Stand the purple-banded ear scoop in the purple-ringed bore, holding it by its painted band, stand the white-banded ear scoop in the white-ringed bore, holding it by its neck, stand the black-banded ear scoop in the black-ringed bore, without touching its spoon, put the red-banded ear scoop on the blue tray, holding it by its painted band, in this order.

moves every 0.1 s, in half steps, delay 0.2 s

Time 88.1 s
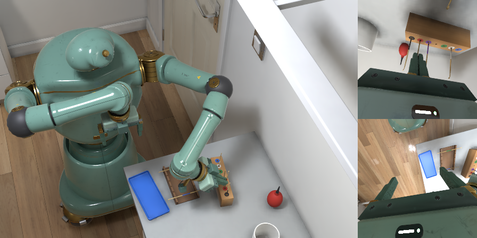C553 R467844487500600500594500533110e398802472 L556884472571569514481500598001e547822525

L434486492510514524500
L431498493512516529500
L439510495512518529500
L445518498511518531500
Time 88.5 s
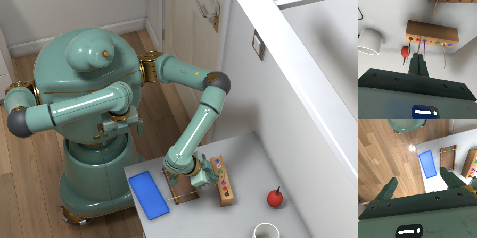C553 R467843487500600500594500533110e398802472 L546878470562577512489493599001e545817525

L450522500513518532500
L452522501513518532500
L452520501513518532500
L452520501511518531500
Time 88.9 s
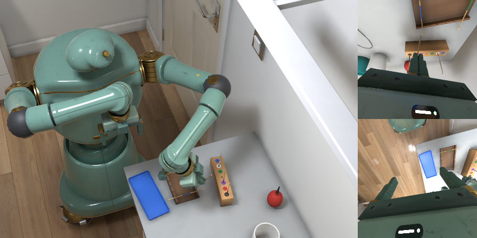C553 R467844487500600500594500533110e398802472 L534882470545588513505483598001e546820524

L453520502511516531500
L453518502511518531500
L453518502513518532500
L453518502513518530500
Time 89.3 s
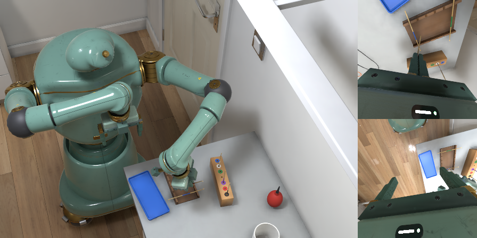C553 R467844487500600500594500533110e398802472 L524887470526595516523478595001e547824523

L453516502512518529500e499532488
L455516503511516531500
L455516503511516531500
L455516503511518531500
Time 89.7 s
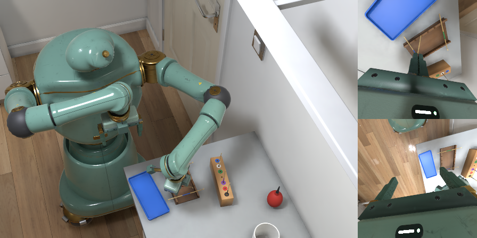C553 R467844487500600500594500533110e398802472 L514890470507597523541476588001e546830520

L452516504511518531500
L452514504513518532500
L452514504513518530500
L454516505512518529500
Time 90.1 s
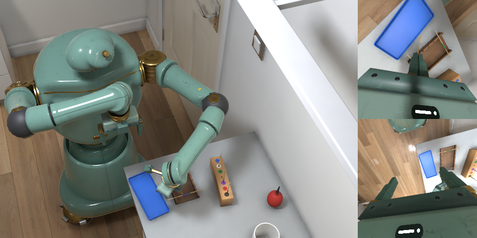C553 R467844487500600500594500533110e398802472 L504894471489594531557480580001e545836518

L452516504511518531500
L454516505511516531500
L457518504512516529500
L463524505512518529500
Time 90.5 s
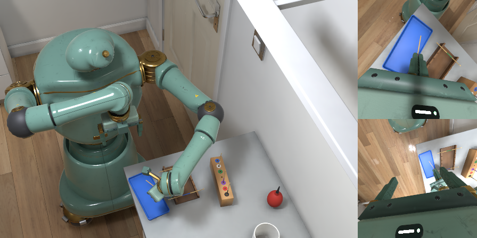C553 R467844487500600500594500533110e398802472 L494897471473586543571488569001e541842513

L472524505511516526500
L484522505507512520500
L494514503502506513500
L497506501502502505500
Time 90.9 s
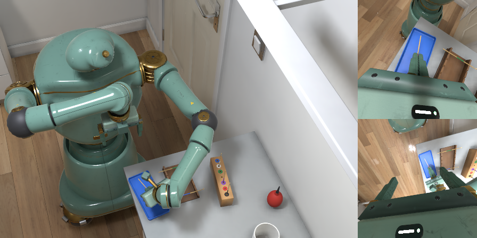C553 R467844487500600500594500533110e398802472 L487902472463576554580497560001e536848509

hold
hold
hold
L502504501
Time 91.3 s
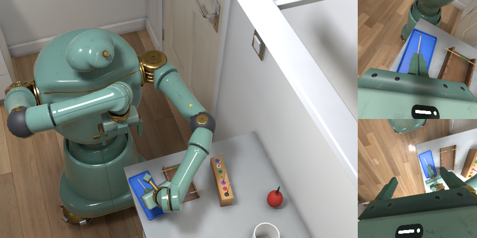C553 R467844487500600500594500533110e398802472 L486904472461573555581500558001e535850508

L502512501
L499518502498500499500
L499518502
L499514502
L500508500
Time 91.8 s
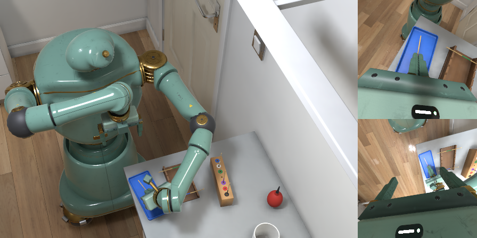C553 R467844487500600500594500533110e398802472 L486906472461574555581500558001e535852508

L500504500
hold
hold
hold
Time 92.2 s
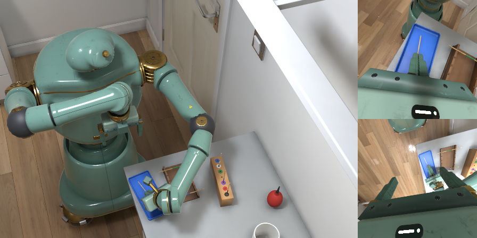C553 R467844487500600500594500533110e398802472 L486908472461574555581500558001e535853508

L499498502500500500519
hold
hold
hold
L500492500
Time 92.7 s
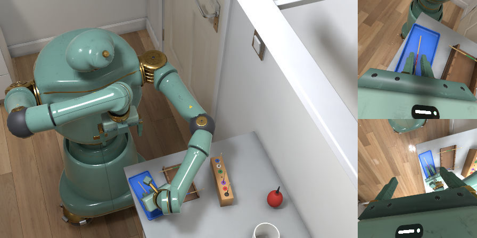C553 R467844487500600500594500533110e398802472 L486908472461574555581500558020e535853508

L500482500
L500466500
L501446498
L503432495
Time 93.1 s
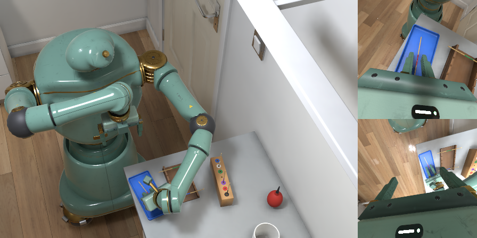C553 R467844487500600500594500533110e398802472 L486907472461574555581500558020e535852508

L506426494
L506434494
L503454495
L501474498
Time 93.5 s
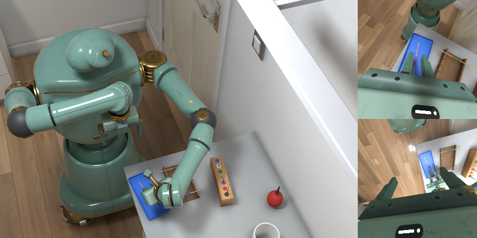C553 R467844487500600500594500533110e398802472 L487894471461574555581500558020e535844508

hold
hold
hold
hold
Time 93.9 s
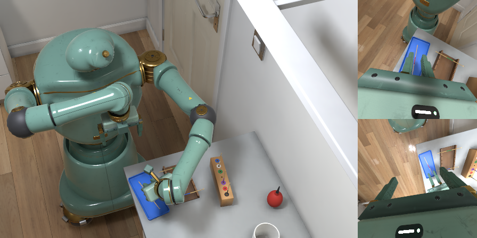C553 R467844487500600500594500533110e398802472 L488887470461574555581500558020e535840508

hold
hold
hold
hold
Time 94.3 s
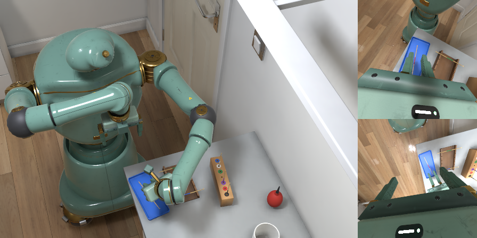C553 R467844487500600500594500533110e398802472 L488887470461574555581500558020e535840508

L500498500
hold
hold
hold
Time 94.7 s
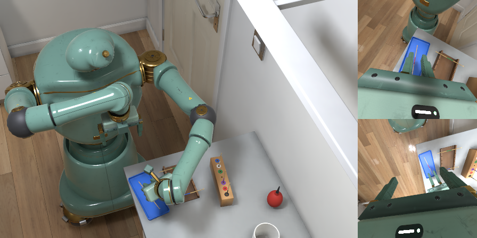C553 R467844487500600500594500533110e398802472 L488887470461574555581500558020e535840508

done
